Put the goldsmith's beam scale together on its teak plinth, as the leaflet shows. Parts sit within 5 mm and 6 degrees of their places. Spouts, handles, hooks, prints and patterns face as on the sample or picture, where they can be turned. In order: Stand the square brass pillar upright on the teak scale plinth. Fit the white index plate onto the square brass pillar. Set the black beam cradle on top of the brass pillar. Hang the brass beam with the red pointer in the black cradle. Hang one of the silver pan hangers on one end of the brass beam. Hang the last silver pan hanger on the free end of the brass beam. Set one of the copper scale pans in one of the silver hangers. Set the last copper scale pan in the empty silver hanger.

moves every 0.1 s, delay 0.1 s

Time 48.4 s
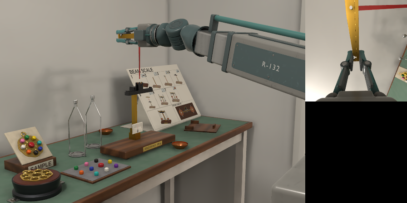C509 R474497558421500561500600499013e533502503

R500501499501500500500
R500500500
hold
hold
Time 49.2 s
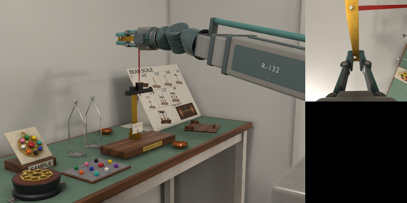C509 R474500558421500561500600500013e533504503

R500541500
R500550500
R500555500
R500557500
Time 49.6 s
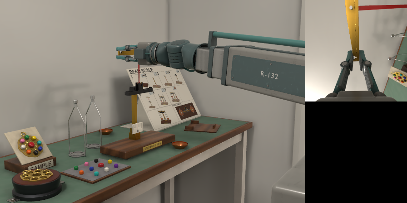C509 R474515558420500560500600500013e533516503

R500556500
R500553500
R500544500
R500533500
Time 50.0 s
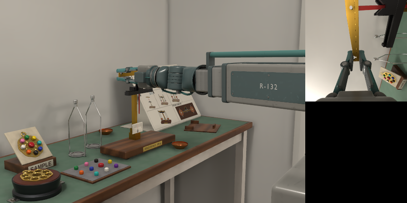C509 R474532558420500560500600500013e533530503

R501523500
R501516500
R500512500
R500509500
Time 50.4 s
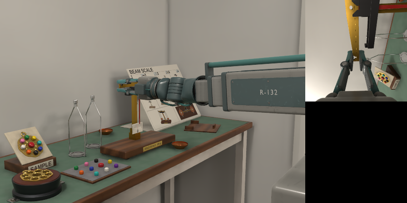C509 R474539558420501560501600500013e533535503

R500506500
hold
hold
hold
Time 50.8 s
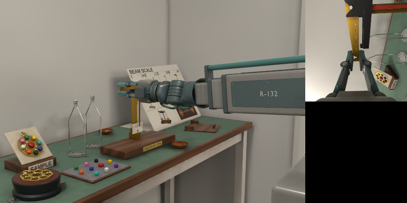C509 R474540558420501560501600500013e533537503

R500500500500500500522
hold
hold
hold
hold
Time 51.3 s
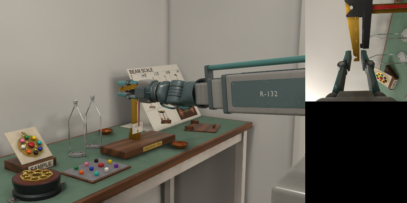C509 R474540558420501560501600500035e533537503

hold
R501500499
R505500496
R510500491500500499500
R516500482498500497500
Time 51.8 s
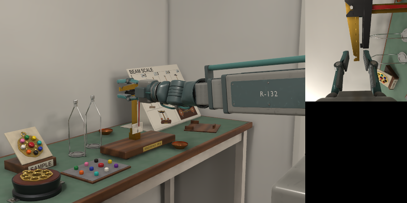C509 R474540557420501560501600500036e534537503

R519499475496500494500
R511499475494500492500
R501499481493500490500
R491499487492500489500
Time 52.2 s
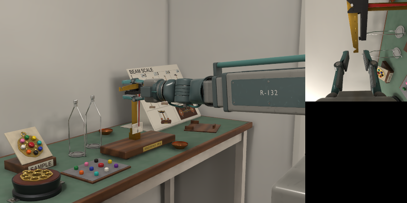C509 R479540551420507560506600497036e539534496

R486499489491499488500
R483498490490499487500
R482498492489500485500
R479498494488500483500
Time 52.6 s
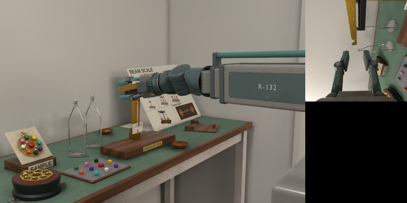C509 R475539546422524557520597486036e533524494

R477498497487501481500
R475498500486500480500
R475498503485500479500
R474497505485500479500
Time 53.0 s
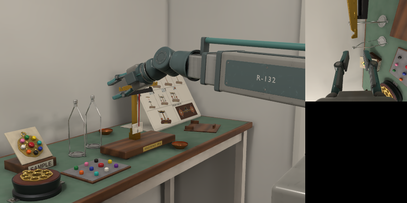C509 R467539545429548552539588473036e522512497

R474497506485500480500
R473496507485500480500
R473496508485500480500
R474496509485500480500
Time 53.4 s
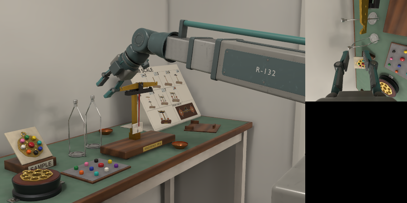C509 R458538547443570542557571460036e506501506

R473496510485499480500
R473496510485499480500
R473495510485499480500
R473495510486499479500
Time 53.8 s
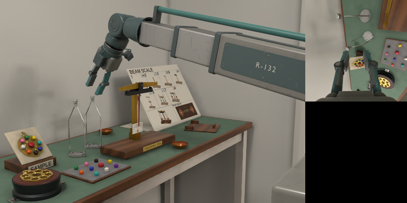C509 R450536550460587529571549450036e488491518

R473495510486499479500
R473495510485499480500
R474496511485500480500
R475498510486500481500
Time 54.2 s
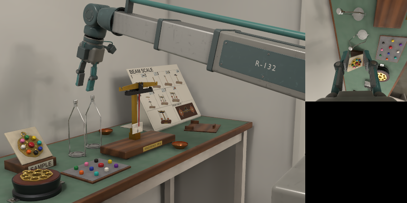C509 R441535553481597514580524445035e468484530

R477503509488499483500
R484509506491499488500
R491513503
R497511501498500497500
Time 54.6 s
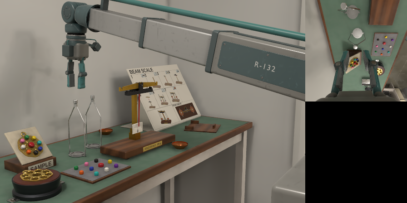C509 R434536556498600501583502444036e453485539

hold
hold
hold
hold
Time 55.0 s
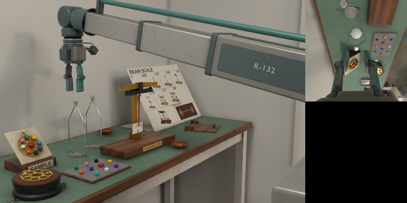C509 R434538556500600500583500444036e453486539

R500506500
R500512500
R500521500499500500500
R500526500
R500524500
